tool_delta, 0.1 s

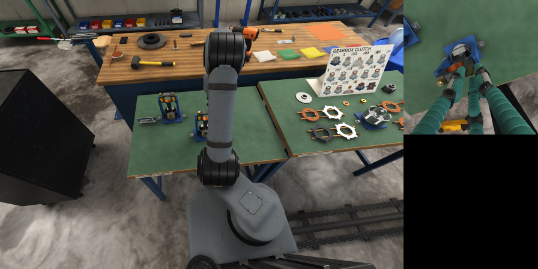R 55 634 570, -1 100 0, 90 1 43, 21. Camera 857, 0 83 55, 100 0 0

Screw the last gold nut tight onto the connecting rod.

R500500500500501452500
